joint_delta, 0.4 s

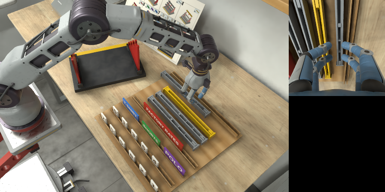R joints 32 49 69 0 62 -31, 866 -374 71, 0 0 -100, 100 -2 0, 23, tips 18 -19 146, 18 19 146, -18 19 147, -18 -20 146. Torso joints 413. Base. Camera 332 -745 900, 36 47 -80, 79 -61 0

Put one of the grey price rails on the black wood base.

R459473573505453530500t500499500i500501500m500500500r500500500 B500500500
